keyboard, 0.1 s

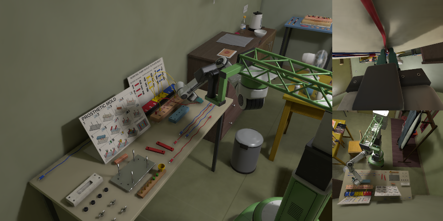R 256 1066 1669, 72 64 26, -33 -1 94, 11. Base. Camera 1086, 0 57 82, 100 1 0

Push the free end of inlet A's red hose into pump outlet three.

> r8 s1 k1 j3 x11
